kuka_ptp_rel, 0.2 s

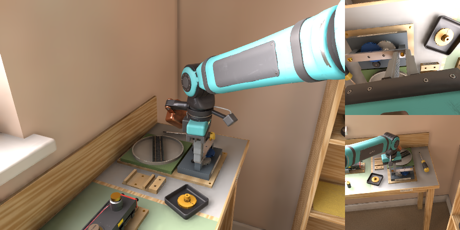R joints 42 3 109 0 67 -47, 509 -407 74, 0 0 -100, -9 100 0, 15. Camera 338 214 494, 34 -84 -42, -93 -37 -1

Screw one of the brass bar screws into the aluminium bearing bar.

PTP_REL {A1 -0.12, A2 0.08, A3 -0.03, A4 -0.23, A5 0.15, A6 -24.06}
